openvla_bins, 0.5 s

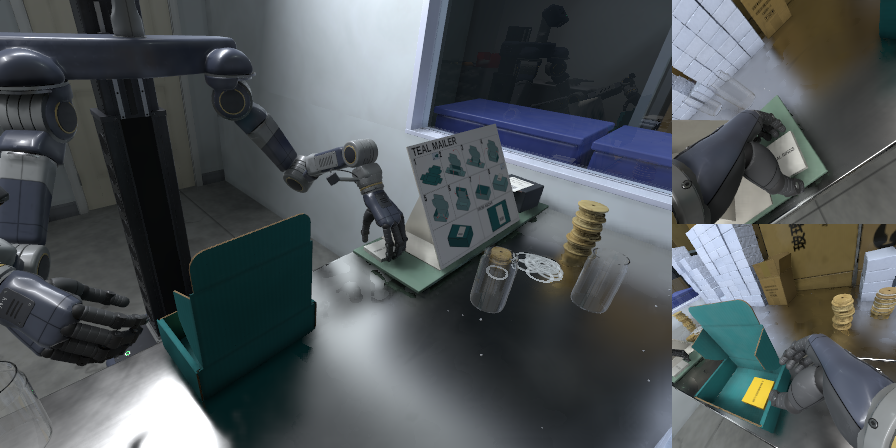R -289 122 504, 51 28 81, 72 37 -58, 42, tips 15 18 124, 21 75 125, 4 75 125, -13 76 121, -28 78 109. L 104 57 910, -5 87 49, -58 -42 69, 80, tips 15 1 124, 22 -95 125, 4 -94 125, -12 -94 122, -27 -93 108. Base. Camera 1275, 5 -87 -49

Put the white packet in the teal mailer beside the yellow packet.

128 128 128 128 128 128 112 128 128 128 128 128 128 128 128 128 128 128 128 128 128 128 127 131 130 128 128 128 191 128 123 128 127 134 128 128 132 128 128 132 128 128 134 130 128 128 128
